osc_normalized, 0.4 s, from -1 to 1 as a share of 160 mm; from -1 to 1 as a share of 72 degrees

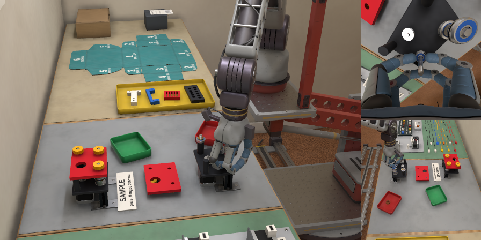R 576 540 862, -1 0 -100, -74 -67 1, 16, tips 18 -16 131, 18 16 131, -18 6 130, -18 -6 130. Camera 839 1392 1502, -14 -86 -50, -99 16 0

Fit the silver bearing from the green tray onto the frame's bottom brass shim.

[0.000, 0.003, -0.005, 0.000, 0.000, 0.000, 0.67, 0.000, -0.032, 0.006, 0.000, 0.041, 0.007, 0.000, 0.034, 0.009, 0.000, -0.034, 0.009]
